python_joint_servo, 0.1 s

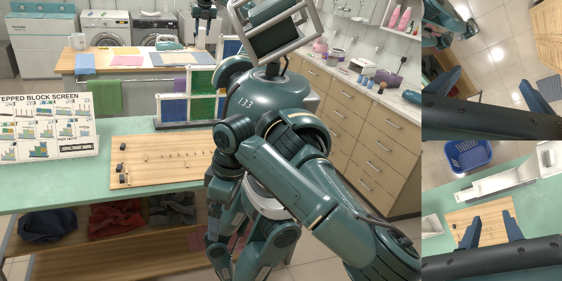R joints 48 139 -46 76 -69 101 45, 75 -697 533, 0 -18 -98, -100 4 0, 40. L joints 124 89 -94 144 -65 106 -156, 238 303 373, 0 -1 -100, 57 82 -1, 110. Torso joints 481. Base. Camera 408 738 855, -24 -81 -53, -97 24 7
right.servo_j([0.836, 2.425, -0.809, 1.331, -1.213, 1.754, 0.777])
right.gripper.move(0.040)
left.servo_j([2.156, 1.545, -1.646, 2.507, -1.135, 1.848, -2.720])
left.gripper.move(0.110)
torso.move(0.481)
base.move(0.000, 0.000, 0.000)

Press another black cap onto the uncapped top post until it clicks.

right.servo_j([0.879, 2.430, -0.854, 1.465, -1.215, 1.699, 0.872])
